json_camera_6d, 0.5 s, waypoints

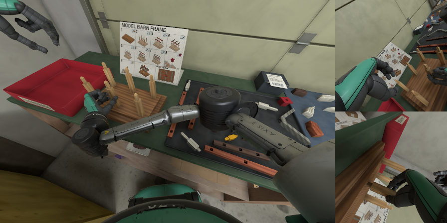R -223 -53 450, 32 -56 76, -94 -29 18, 15, tips 12 35 126, 21 65 127, 4 65 127, -10 40 66, -21 39 59. L -360 -203 335, 27 43 86, -77 63 -8, 27, tips 15 -26 125, 24 -68 125, 6 -68 126, -10 -40 66, -21 -39 60. Base. Camera 442, 1 -62 -78
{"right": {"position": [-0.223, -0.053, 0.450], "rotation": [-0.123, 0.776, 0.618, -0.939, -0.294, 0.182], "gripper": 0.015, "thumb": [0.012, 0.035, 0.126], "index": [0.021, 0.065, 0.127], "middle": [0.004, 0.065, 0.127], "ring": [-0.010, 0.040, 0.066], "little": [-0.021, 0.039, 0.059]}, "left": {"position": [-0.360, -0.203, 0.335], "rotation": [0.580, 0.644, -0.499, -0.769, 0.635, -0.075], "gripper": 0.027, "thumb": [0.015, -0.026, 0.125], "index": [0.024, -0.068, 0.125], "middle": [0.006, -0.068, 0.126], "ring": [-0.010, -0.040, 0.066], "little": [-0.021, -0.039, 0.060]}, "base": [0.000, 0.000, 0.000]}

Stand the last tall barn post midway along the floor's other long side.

{"right": {"position": [-0.223, -0.052, 0.452], "rotation": [-0.110, 0.782, 0.614, -0.940, -0.283, 0.192], "gripper": 0.001, "thumb": [0.011, 0.038, 0.125], "index": [0.021, 0.060, 0.126], "middle": [0.004, 0.060, 0.125], "ring": [-0.010, 0.040, 0.066], "little": [-0.021, 0.039, 0.059]}, "left": {"position": [-0.360, -0.204, 0.335], "rotation": [0.580, 0.643, -0.500, -0.769, 0.635, -0.076], "gripper": 0.027, "thumb": [0.016, -0.026, 0.125], "index": [0.024, -0.068, 0.126], "middle": [0.006, -0.068, 0.125], "ring": [-0.010, -0.040, 0.065], "little": [-0.021, -0.039, 0.059]}, "base": [0.000, 0.000, 0.000]}
